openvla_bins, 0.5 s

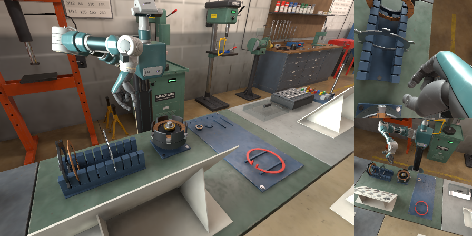R -183 -49 697, 40 83 38, -91 40 8, 4, tips 15 33 124, 16 61 125, 6 44 74, -10 40 66, -21 39 60. Base. Camera 524, 2 -87 -49

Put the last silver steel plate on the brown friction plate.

96 154 91 129 68 148 12 128 128 128 128 128 128 128 128 128 128 128 128 128 128 128 128 128 128
